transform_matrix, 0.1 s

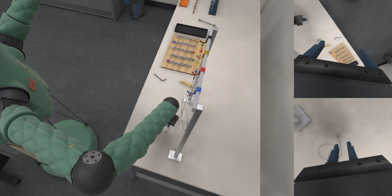R 764 -442 79, -1 0 -100, -49 87 0, 26. L 742 -25 565, 0 0 -100, 0 100 0, 110. Camera 481 -810 1079, 21 49 -85, 92 -40 0
right matrix: -0.871 -0.492 -0.008 0.764 -0.492 0.871 0.001 -0.442 0.006 0.005 -1.000 0.079; gripper: 0.026
left matrix: -1.000 -0.001 -0.002 0.742 -0.001 1.000 0.002 -0.025 0.002 0.002 -1.000 0.565; gripper: 0.110

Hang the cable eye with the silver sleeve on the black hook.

right matrix: -0.868 -0.497 0.001 0.774 -0.497 0.868 -0.002 -0.452 0.000 -0.002 -1.000 0.063
left matrix: -1.000 -0.001 -0.003 0.741 -0.001 1.000 0.002 -0.025 0.003 0.002 -1.000 0.565
